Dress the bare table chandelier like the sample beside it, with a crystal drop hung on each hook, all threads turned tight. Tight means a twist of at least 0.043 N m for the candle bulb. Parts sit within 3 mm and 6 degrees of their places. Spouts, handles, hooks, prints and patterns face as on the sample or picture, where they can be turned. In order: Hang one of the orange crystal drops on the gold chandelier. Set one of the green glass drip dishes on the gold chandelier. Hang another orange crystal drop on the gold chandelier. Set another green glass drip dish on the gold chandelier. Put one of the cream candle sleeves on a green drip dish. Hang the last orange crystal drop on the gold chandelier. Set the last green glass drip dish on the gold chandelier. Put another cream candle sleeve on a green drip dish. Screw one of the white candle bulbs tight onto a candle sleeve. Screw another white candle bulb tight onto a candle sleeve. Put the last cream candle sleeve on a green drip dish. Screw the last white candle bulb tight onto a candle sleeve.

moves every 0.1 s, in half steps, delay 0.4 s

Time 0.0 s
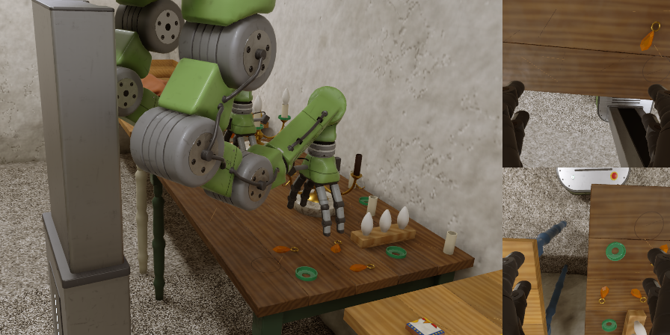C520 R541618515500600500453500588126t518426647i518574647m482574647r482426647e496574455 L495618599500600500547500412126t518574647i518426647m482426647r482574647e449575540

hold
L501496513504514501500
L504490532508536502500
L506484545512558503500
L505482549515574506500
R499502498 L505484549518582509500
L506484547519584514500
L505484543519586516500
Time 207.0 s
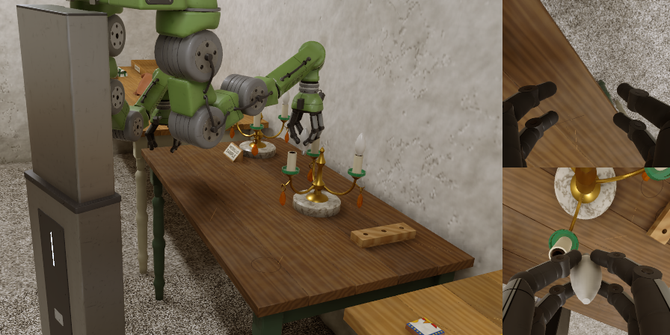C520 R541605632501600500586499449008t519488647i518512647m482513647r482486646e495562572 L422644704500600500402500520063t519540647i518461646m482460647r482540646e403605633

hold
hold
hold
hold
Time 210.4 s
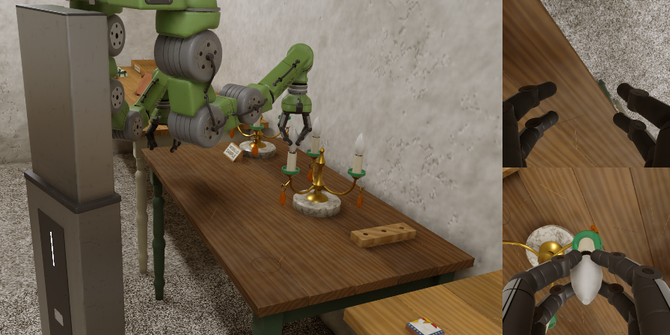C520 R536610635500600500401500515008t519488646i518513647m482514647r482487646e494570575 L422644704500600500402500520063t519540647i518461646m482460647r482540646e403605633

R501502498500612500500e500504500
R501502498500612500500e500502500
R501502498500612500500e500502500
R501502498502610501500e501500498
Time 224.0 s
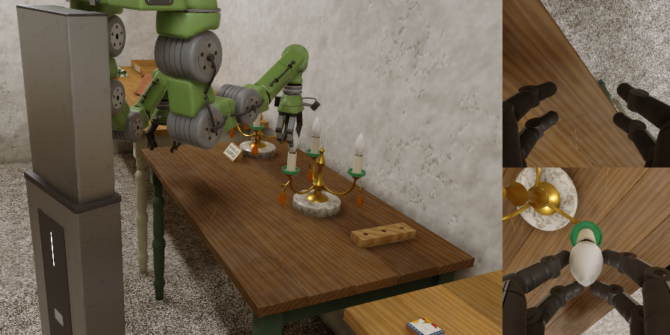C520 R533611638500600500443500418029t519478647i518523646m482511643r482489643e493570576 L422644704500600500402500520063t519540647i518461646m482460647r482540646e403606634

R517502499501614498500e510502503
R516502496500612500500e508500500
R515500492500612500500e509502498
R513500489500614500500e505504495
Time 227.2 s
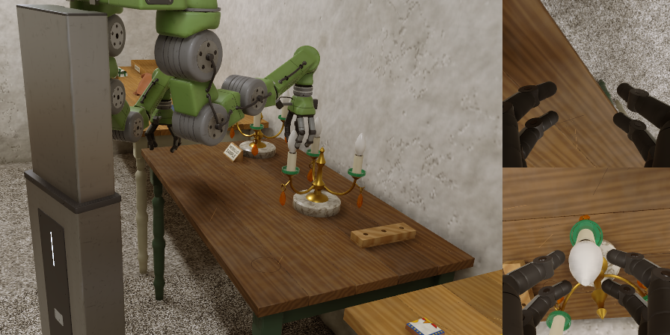C520 R540612638500600499444500583043t519471646i518529646m482527646r482473646e496564576 L422644704500600500402500520063t519540647i518461646m482460647r482540646e403606634

R482500499500386500500e489500495
R483500495500386500500e490504493
R484500491500386500500e488500490 Le500502500
R484500489500386500500e489500489
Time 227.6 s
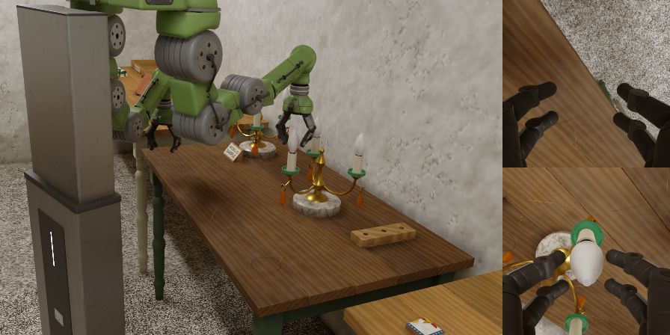C520 R537612640500600500401500511042t519471646i518529646m482528647r482472647e495564577 L422644704500600500402500520063t519540647i518461646m482460647r482540646e403606633

R485502486500386500500e491506487
R490500483500386500500e491506487
R495500482500386500500e493504488
R497500481500386500500e495506488
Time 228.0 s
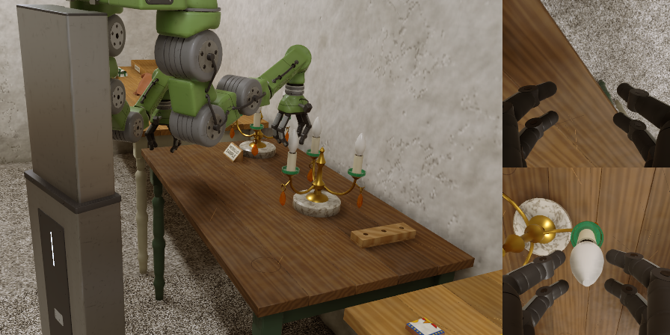C520 R533612638500600500427500432042t519471646i518529646m482528647r482471646e492564575 L422644704500600500402500520063t519540647i518461646m482460647r482540646e403606634

R499500481500386500500e497506489
R503500482500388500500e499504489
R507500483500400500500e502504494
R508500488500418500500e503502497
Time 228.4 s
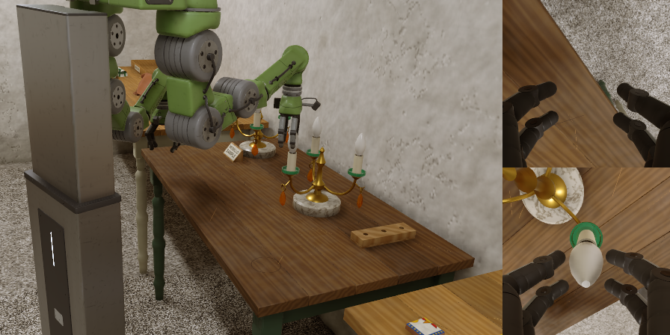C520 R532612635500600500503500400042t519471646i518529646m482528647r482471646e490566572 L422644704500600500402500520063t519540647i518461646m482460647r482540646e403606634

R502500492500452500500
R499500496
hold
hold
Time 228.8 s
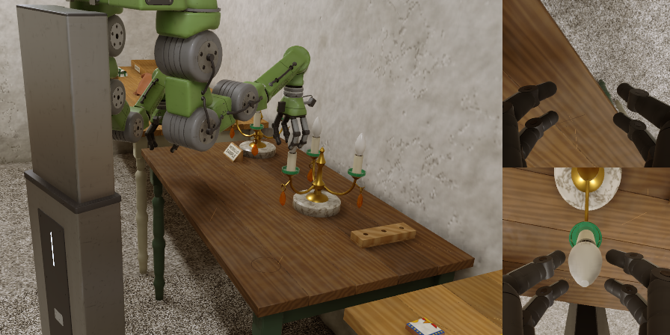C520 R533612632500600500570500429042t519471646i518529646m482528647r482471646e490567570 L422644704500600500402500520063t519540647i518461646m482460647r482540646e403606634

Rt500505500i500495500m500494500r500505500
Rt500511500i500489500m500490500r500511500
Rt500502499i500496499m500495499r500504499
Rt500505499i500492498m500491498r500509498
Rt500506498i500491497m500491497r500508497
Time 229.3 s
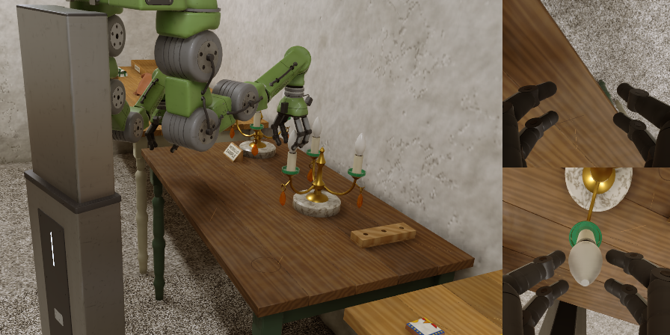C520 R533612632500600500575500434040t519472646i518528646m482528647r482472646e490566570 L422644704500600500402500520063t519540647i518461646m482460647r482540646e403606634

Rt500508498i500490497m500491497r500509497
R498500499500512500500t500508498i500490497m500494498r500506498
R495500503498536499500i500489497r500504499
R494500507500562500500m500498500r500502500
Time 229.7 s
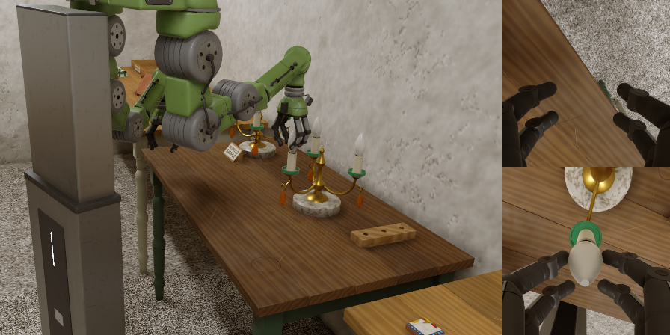C520 R533612632500600500575500434030t519477646i518523646m482516645r482484644e490566570 L422644704500600500402500520063t519540647i518461646m482460647r482540646e403606634

R493500509500582500500
R495500511500594500500
R496500513500596500500
R499500512500596500500e504510514
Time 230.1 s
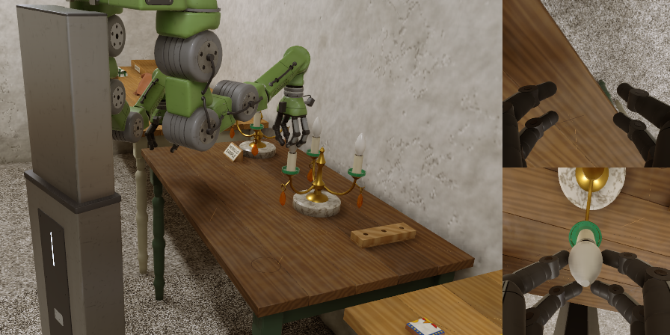C520 R533612633500600500556500417029t519477646i518523646m482511643r482488643e491568571 L422644704500600500402500520063t519540647i518461646m482460647r482540646e403606634

R501502513500596500500e505502512
R505500512501598498500e507500512
R507500510501598498500e507500512
R510500509500596500500e509502513
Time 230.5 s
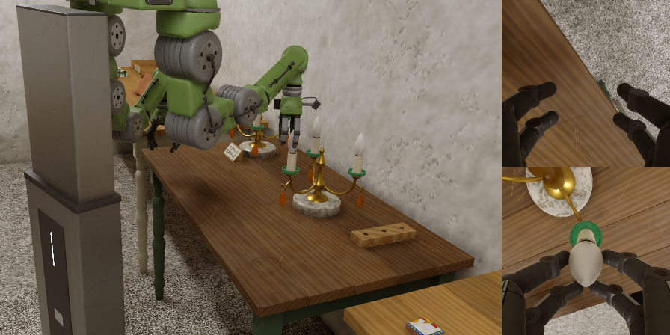C520 R532612636500600500488499401029t519477646i518523646m482511643r482489643e492571574 L422644704500600500402500520063t519540647i518461646m482460647r482540646e403606634

R510502507500596500500e509502511
R513502506500596500500e510504509 Le499490498
R513500504501596498500e509502507
R515502500501598498500e507504504
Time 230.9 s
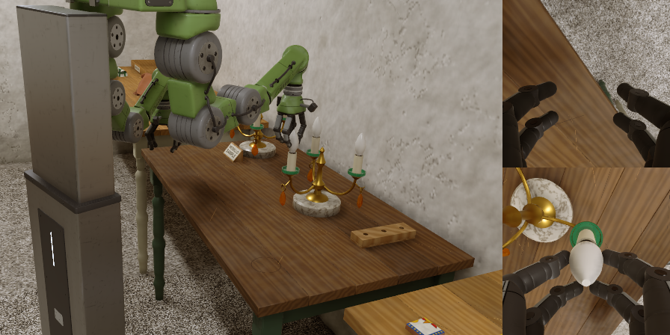C520 R533612639500600499425499434029t519478646i518523646m482511643r482489643e493571577 L422644704500600500402500520063t519540647i518461646m482460647r482540646e403607634

R515500498502598501500e508502502
R514500496502596501500e508502500
R513502491501596498500e505502497
R511500489501598498500e505500497
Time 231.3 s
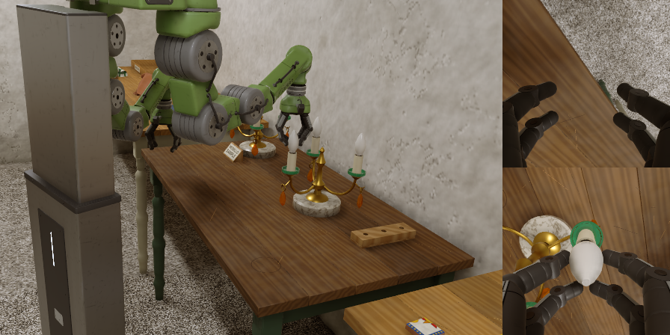C520 R536612640500600499400500501029t519478646i518523646m482511643r482489643e495571579 L422644704500600500402500520063t519540647i518461646m482460647r482540646e403605633

R510500488500596500500e505502495
R508502486500596500500e504502495
R506500485500598500500e500502492
R502500484500598500500e499500489
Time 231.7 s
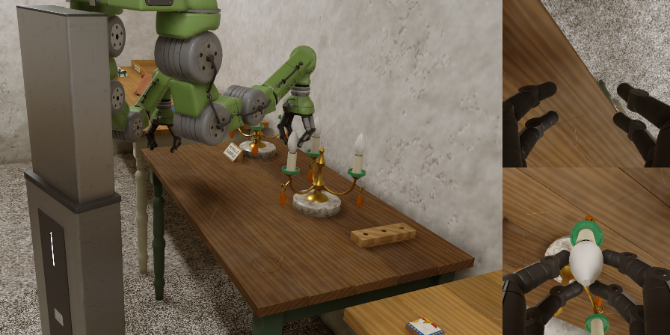C520 R539612638500600500426500568029t519478646i518523646m482511643r482489643e497571578 L422644704500600500402500520063t519540647i518461646m482460647r482540646e403606633

R500500484500596500500e495498488
R498500485500596500500e495500488
R496500484500596500500e493502488
R492500485500596500500e491500487 Le500502500
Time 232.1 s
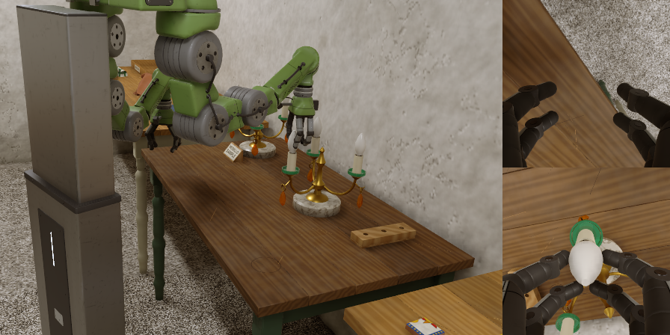C520 R541612636500600500491500600029t519477646i518523646m482511643r482489643e497572576 L422644704500600500402500520063t519540647i518461646m482460647r482540646e403605633

R489500487500598500500e491498489 Le500504500
R489500489500590500500e492506492
R490500491500574500500e495510496
R494500492500550500500
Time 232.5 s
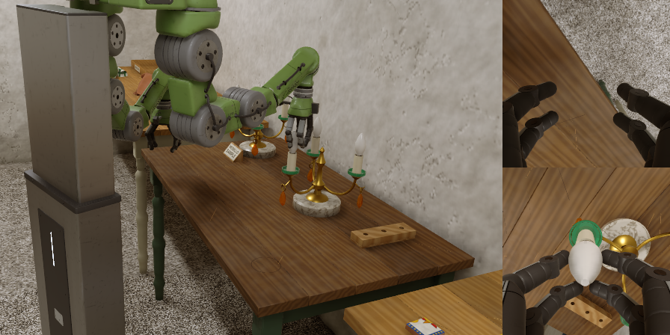C520 R540612633500600500559500581029t519477646i518522646m482511643r482489643e495572574 L422644704500600500402500520063t519540647i518461646m482460647r482540646e403605633

R497500495500522500500
hold
hold
hold
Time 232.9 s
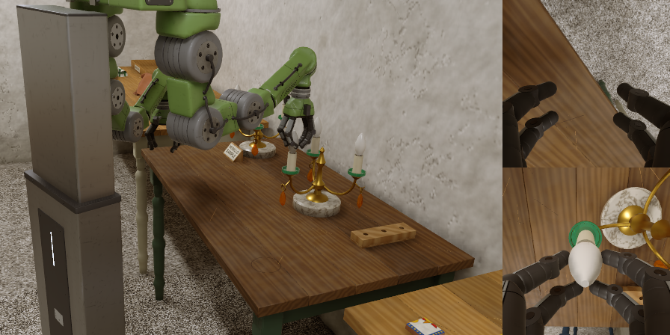C520 R538612631500600500592500539029t518477646i518522646m482511643r482489643e494573572 L422644704500600500402500520063t519540647i518461646m482460647r482540646e403606634

R497500497500514500500
R495500496500528500500
R495500496500532500500
R495502496500530500500
R497502497500520500500
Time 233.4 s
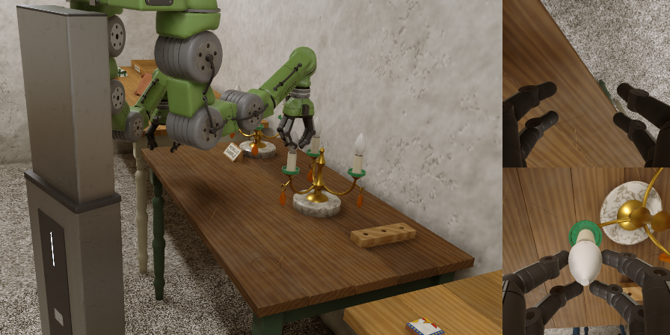C520 R538612631500600500593500536029t518477646i518522646m482511643r482489643e494574572 L422644704500600500402500520063t519540647i518461646m482460647r482540646e403606634

hold
hold
R499500498500502500500t500506498i500492498
R499500498500504500500t500502499i500497499
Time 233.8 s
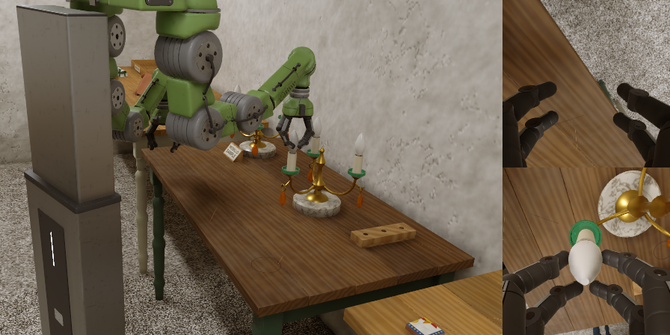C520 R537612631500600500599500515029t518477646i518522646m482511643r482489643e494575572 L422644704500600500402500520063t519540647i518461646m482460647r482540646e403606634

R499492498t500499500i500501500m500501500r500499500
R499480498t500499500i500501500m500502500r500498500
R499460498t500498500i500501500m500503500r500497500
R495446503t500498500i500502500m500503500r500497500
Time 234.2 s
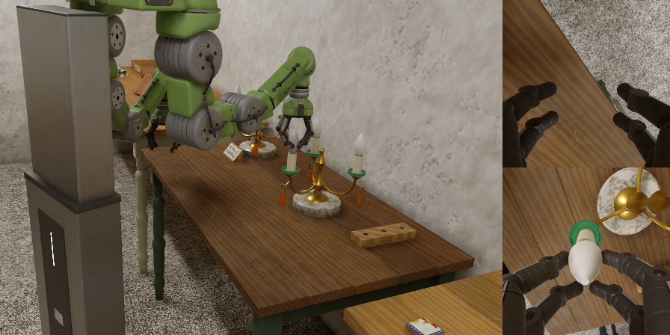C520 R537612631500600500599500513030t518476646i518523646m482511643r482489643e494575572 L422644704500600500402500520063t519540647i518461646m482460647r482540646e403606634

R477440525500498500500t500494500i500506500m500511502r500489502
R450446544500494500500t500489500i500511500m500519503r500482503
R421484545500490500500t500485500i500516500m500524503r500477503
R401528527500488500500t500483500i500518500m500524501r500477501
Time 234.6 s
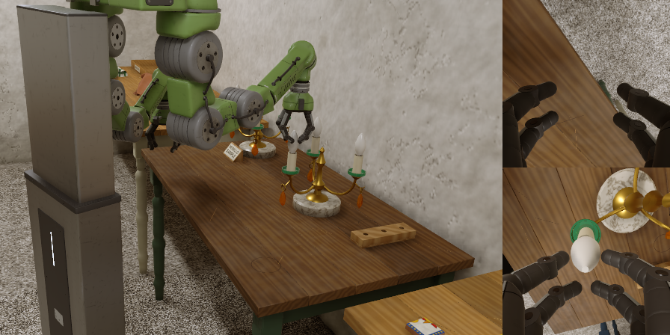C520 R537604631500600500599500512034t518474646i518524646m482513643r482486643e494569573 L422644704500600500402500520063t519540647i518461646m482460647r482540646e403606634

R401560491500486500500t500487500i500515500m500519500r500481500
R410576458500484500500t500493500i500509500r500488500
R427586434500482500500m500506500
R440584423499484502500i500501500e455568415
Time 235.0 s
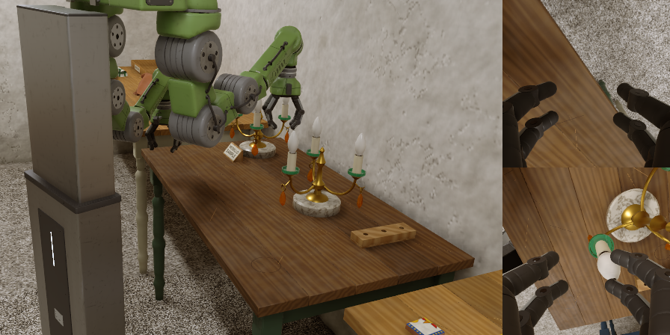C520 R521601640500600500598500519065t518459647i518539647m482536647r482464646e488566576 L422644704500600499402500520063t519540647i518461646m482460647r482540646e403606634

R443570407499484502500 Le498496499
R442548395499484502500
R439532392499488502500
R442524403498490501500
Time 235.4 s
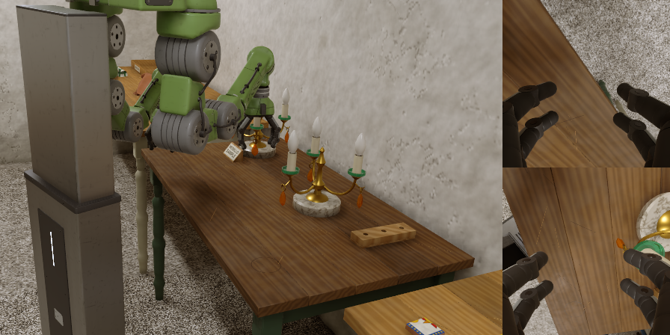C520 R504618628501600500595499530080t518452647i518548647m482548646r482453646e476582561 L422644704500600500402500520063t519540647i518461646m482460647r482540646e403606634

R456516428498492501500
R470510452
R486506477
R496502493
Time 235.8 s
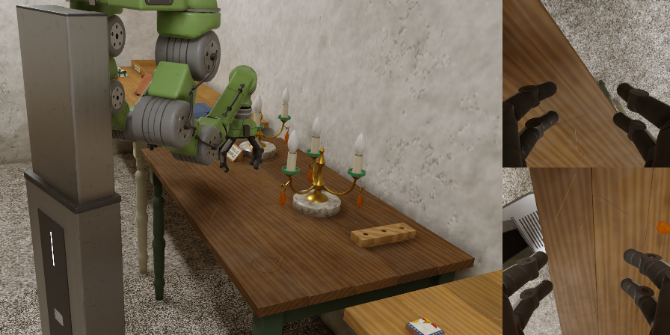C520 R492625606501600501592499540080t518452647i518548647m482548647r482452646e467589538 L422644704500600500402500520063t519540647i518461646m482460647r482540646e403605633

hold
hold
hold
hold
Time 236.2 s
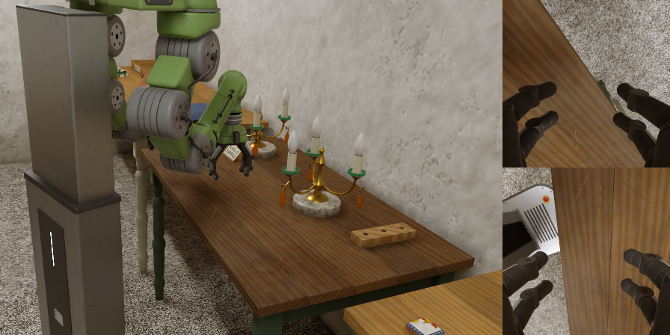C520 R488626600500600500591500541080t518452647i518548647m482548647r482452646e464590531 L422644704500600500402500520063t519540647i518461646m482460647r482540646e403605633

R501502498
R501504498
hold
hold
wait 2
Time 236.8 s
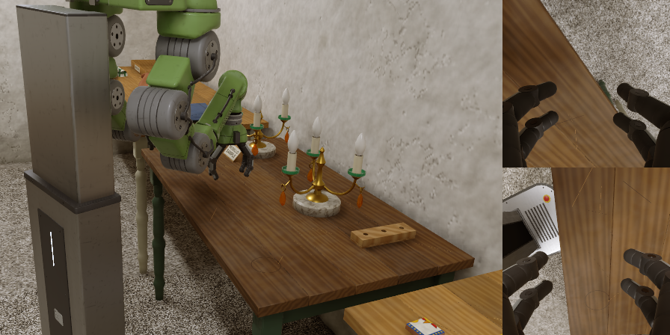C520 R488627600500600500591500541080t518452647i518548647m482548647r482452646e464590531 L422644704500600500402500520063t519540647i518461646m482460647r482540646e403605633

hold
hold
hold
hold
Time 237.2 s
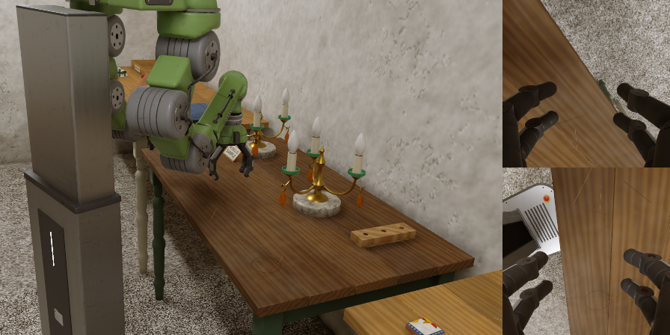C520 R488627600500600500591500541080t518452647i518548647m482548647r482452646e464590531 L422644704500600500402500520063t519540647i518461646m482460647r482540646e403605633

hold
hold
hold
hold
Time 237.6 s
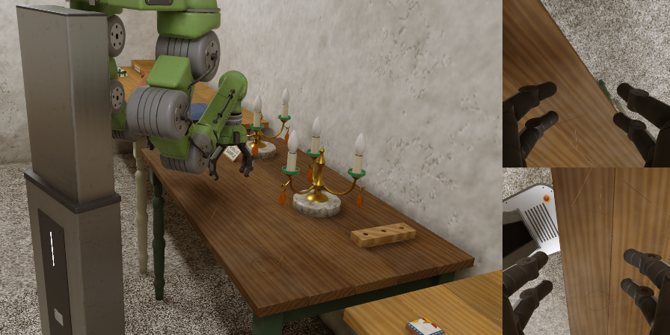C520 R488627600500600500591500541080t518452647i518548647m482548647r482452646e464590531 L422644704500600500402500520063t519540647i518461646m482460647r482540646e403605633

done
